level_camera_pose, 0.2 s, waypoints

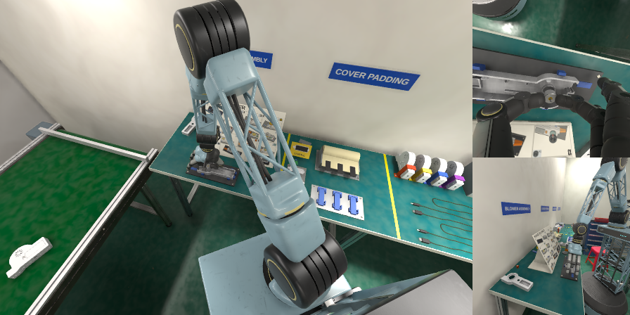R -148 858 627, -11 98 14, -98 -13 14, 16, tips 0 -23 158, 30 94 176, 0 17 160, -30 95 176. Camera 1716, 0 78 62, 100 0 0
R463715407489598514402487514016t500500500i500500500m500500500r500500500

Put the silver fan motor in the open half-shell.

R463716407489598514402487514001t500508496m500487493
